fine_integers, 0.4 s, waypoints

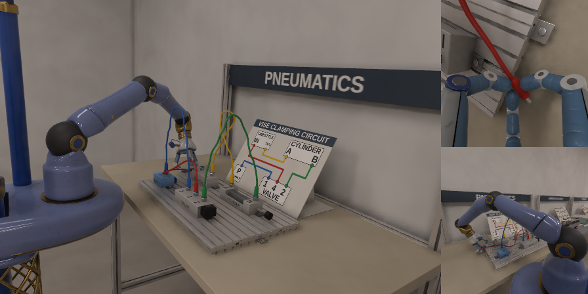R 563 172 22, -8 -48 -88, 14 86 -48, 11, tips 0 -13 131, 14 9 132, -11 3 130. Base. Camera -73 -1022 461, 54 81 -23, 84 -54 6
56301,17185,2240,-2426,-29949,7717,1146,0,-1332,13090,1433,878,13156,-1066,296,12956,0,0,0

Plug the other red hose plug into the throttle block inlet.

57811,17383,8072,-377,-29767,9055,0,0,-764,12697,287,-326,12145,-78,926,12552,2,5,2
